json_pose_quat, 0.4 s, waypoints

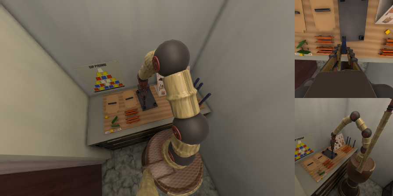R 539 72 261, -1 1 -100, 8 -100 -1, 19. Base. Camera 45 174 1053, 51 -14 -85, -26 -96 0
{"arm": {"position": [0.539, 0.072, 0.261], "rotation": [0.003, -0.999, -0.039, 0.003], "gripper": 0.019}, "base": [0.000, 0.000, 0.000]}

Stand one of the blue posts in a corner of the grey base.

{"arm": {"position": [0.539, 0.072, 0.260], "rotation": [0.002, -0.999, -0.038, 0.004], "gripper": 0.042}}
